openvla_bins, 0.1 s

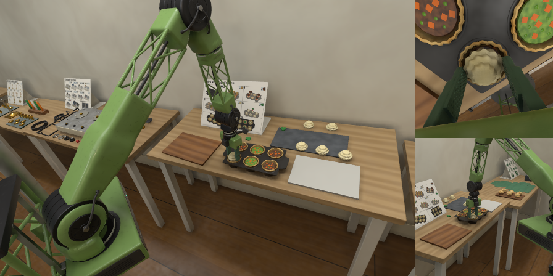R 133 93 1166, 18 80 58, 56 40 -73, 55. Base. Camera 822, -18 -79 -58

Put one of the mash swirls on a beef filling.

128 128 128 128 128 128 172 128 128 128
